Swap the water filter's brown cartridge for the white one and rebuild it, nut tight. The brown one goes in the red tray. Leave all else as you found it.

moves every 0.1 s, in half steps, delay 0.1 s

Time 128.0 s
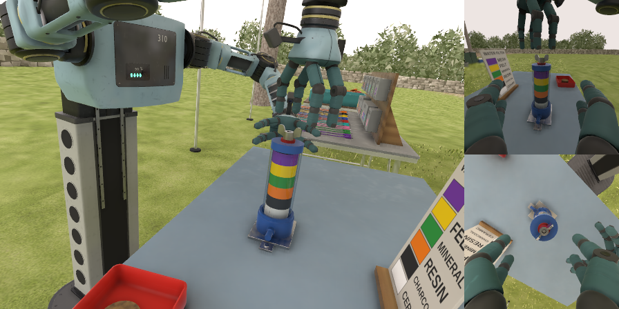C519 R531517375500600500455500589088t519448631i519552631m481553632r481448631e457476360 L533538408480500402402500520112t519566631i519434631m481434631r481566631e529503529

R496500500501396498500t500512500i500489500m500489500r500511500
R496498500500396500500t500513500i500488500m500489500r500512500
R496498500500396500500t500512500i500489500m500489500r500511500
R497500501500396500500t500512500i500489500m500489500r500511500
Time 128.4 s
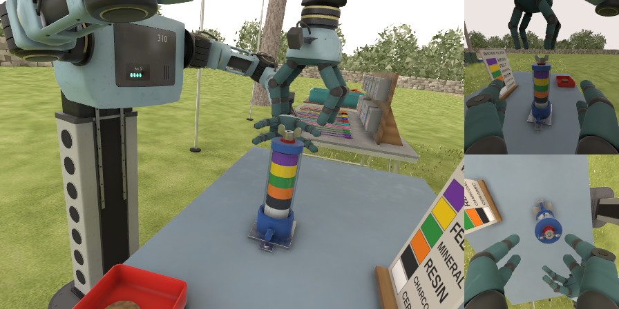C519 R531517375500600500412500547060t519464631i519540631m481540631r481460631e458477359 L533538408480500402402500520112t519566631i519434631m481434631r481566631e529503529

R498500499500396500500t500512500i500488500m500489500r500511500
R498500499499396497500t500512500i500488500m500488500r500512500
R496498500499394497500t500505500i500488500m500488500r500512500
R496498500501410498500t500505500i500494500m500489500r500507500
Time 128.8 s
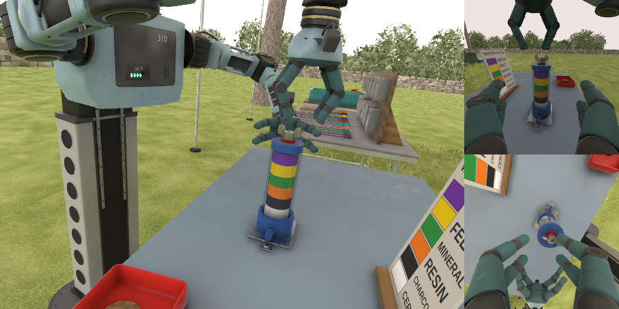C519 R532517375500600500401500487034t519477631i519527632m481528632r481473632e458478359 L533538408480500402402500520112t519566631i519434631m481434631r481566631e529503529

R494500499500436500500t500503500i500494500m500494500r500506500
R491502499500458500500i500496499m500496499r500504499
R488506500500462500500t500509498i500486496m500488496r500514496
R487506499500458500500t500503499i500494498m500494498r500506498
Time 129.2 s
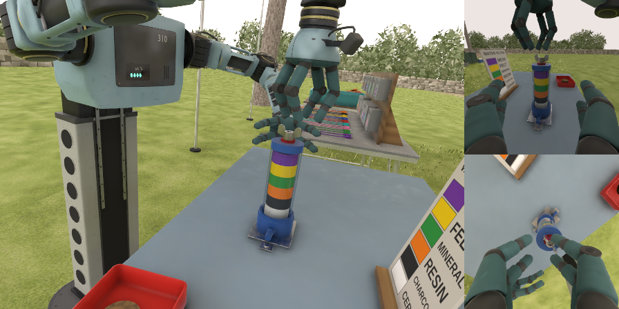C519 R531518375500600500411500455023t519481631i519520631m481520631r481480631e457478358 L533538408480500402402500520112t519566631i519434631m481434631r481566631e529503529

R485508498500454500500t500499500i500500501m500500501r500500501
R485508498500454500500t500496501i500505502m500505502r500495502
R485508498500454500500
R485508498500454500500
